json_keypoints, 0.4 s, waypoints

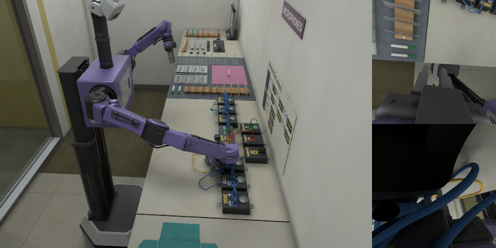R 549 -187 20, -39 60 -69, -84 -55 0, 15. L 310 490 263, 20 -22 -96, -6 -98 21, 28. Base. Camera 505 -1312 951, -5 84 -54, 100 6 0
{"right": {"points": [596.6, -259.9, 102.7, 563.8, -177.8, 19.7, 534.7, -197.0, 19.6]}, "left": {"points": [286.2, 516.5, 378.1, 308.8, 467.0, 268.5, 311.7, 513.6, 258.5]}, "base": [0.0, 0.0, 0.000]}

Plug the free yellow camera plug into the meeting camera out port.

{"right": {"points": [597.1, -259.8, 125.4, 557.9, -181.7, 42.6, 541.1, -192.7, 42.6]}, "left": {"points": [286.4, 516.3, 378.1, 308.9, 466.9, 268.5, 311.9, 513.5, 258.5]}}
